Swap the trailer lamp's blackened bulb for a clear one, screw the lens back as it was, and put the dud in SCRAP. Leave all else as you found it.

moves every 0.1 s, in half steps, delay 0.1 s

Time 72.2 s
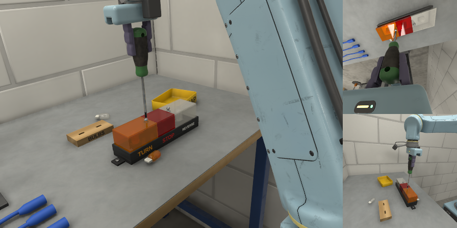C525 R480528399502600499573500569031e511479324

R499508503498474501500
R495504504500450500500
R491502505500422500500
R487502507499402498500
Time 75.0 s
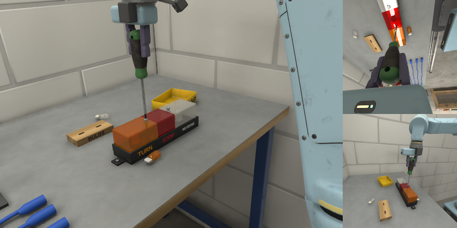C525 R479528393498600498573500431031e528477327

R499486496502528499500
R492494496500554500500
R490498495500576500500
R490498495500592500500
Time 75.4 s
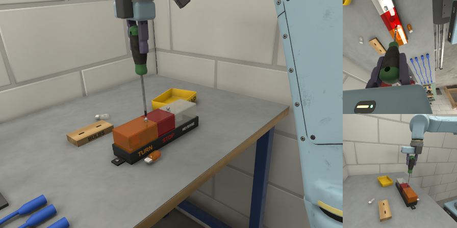C525 R478526393498600499551500414031e527476327

R486498496500596500500
R485500501500600500500
R486500503500600500500
R487500505501600502500
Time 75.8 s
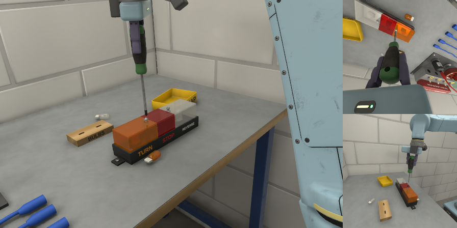C525 R476526392498600500481500402031e524476325

R490500508500600500500
R493500509500600500500
R491500512500602500500
R494498513500602500500
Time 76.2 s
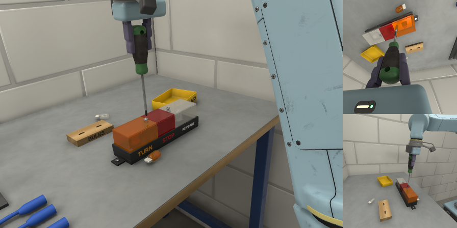C525 R474526394499600502419500441031e520477325

R496500514500606500500
R498500513500604500500
R501500515501604502500
R505500515501606502500
